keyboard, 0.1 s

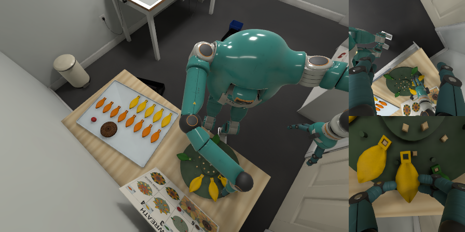R 231 906 34, 0 100 -1, 67 0 74, 40, tips 0 -28 129, 12 28 130, -12 29 130. L 476 652 173, 1 100 0, 13 0 -99, 126, tips 0 75 145, 12 -74 147, -12 -74 147. Base. Camera 1711, -4 90 43, 100 5 0

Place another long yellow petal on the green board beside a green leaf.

R> d3 f1 w3 x15
